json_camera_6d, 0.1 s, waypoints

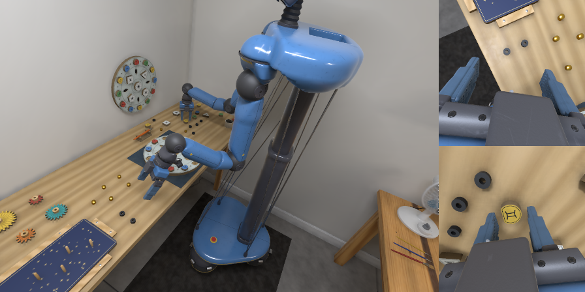R -239 -198 1586, -15 78 61, -98 -1 -22, 45. L -290 158 866, -59 76 29, -45 -60 66, 94. Base. Camera 880, 15 -78 -61
{"right": {"position": [-0.239, -0.198, 1.586], "rotation": [0.164, 0.625, -0.763, -0.975, -0.012, -0.220], "gripper": 0.045}, "left": {"position": [-0.290, 0.158, 0.866], "rotation": [-0.674, -0.264, -0.690, -0.447, -0.599, 0.665], "gripper": 0.094}, "base": [0.000, 0.000, 0.000]}

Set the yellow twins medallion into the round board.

{"right": {"position": [-0.242, -0.185, 1.597], "rotation": [0.163, 0.626, -0.763, -0.975, -0.013, -0.220], "gripper": 0.045}, "left": {"position": [-0.290, 0.158, 0.866], "rotation": [-0.675, -0.265, -0.689, -0.446, -0.597, 0.667], "gripper": 0.094}, "base": [0.000, 0.001, 0.000]}
